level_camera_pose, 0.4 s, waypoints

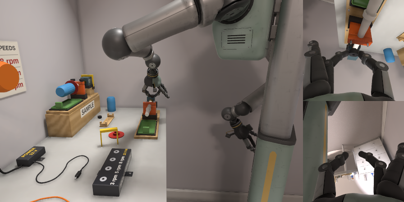R 563 525 915, 60 78 -19, 46 -14 88, 25, tips 0 -22 145, 23 102 129, 0 21 146, -23 101 131. L 4 253 1047, -1 85 53, -100 2 -5, 20, tips 0 20 144, 23 -89 140, 0 -18 146, -23 -83 143. Base. Camera 1241, 0 27 96, 100 1 0
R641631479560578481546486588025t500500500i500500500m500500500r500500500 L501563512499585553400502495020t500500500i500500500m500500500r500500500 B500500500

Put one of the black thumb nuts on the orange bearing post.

R641631479560578481546486588026i500499501m500501500r500502498 L503565513500585553400503497005t500489496i500499500m500518492
